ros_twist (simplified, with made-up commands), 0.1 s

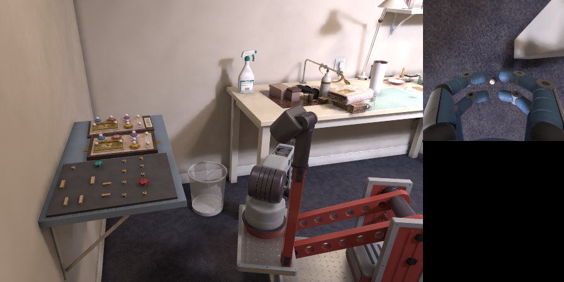R 169 -540 67, 24 9 -97, 36 -93 0, 18, tips 18 -17 131, 18 17 131, -18 16 130, -18 -16 130. Base. Camera 387 1019 1382, 9 -89 -44, -99 -11 0

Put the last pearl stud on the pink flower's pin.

twist: {linear: {x: 0.001, y: 0.005, z: -0.088}, angular: {x: 0.00, y: 0.00, z: 0.00}}
gripper: {position: 0.018}
thumb: {thumb_x: 0.000, thumb_y: 0.000, thumb_z: 0.000}
index: {index_x: 0.000, index_y: 0.000, index_z: 0.000}
middle: {middle_x: 0.000, middle_y: 0.000, middle_z: 0.000}
ring: {ring_x: 0.000, ring_y: 0.000, ring_z: 0.000}
cmd_vel: {linear: {x: 0.000, y: 0.000}, angular: {z: 0.00}}
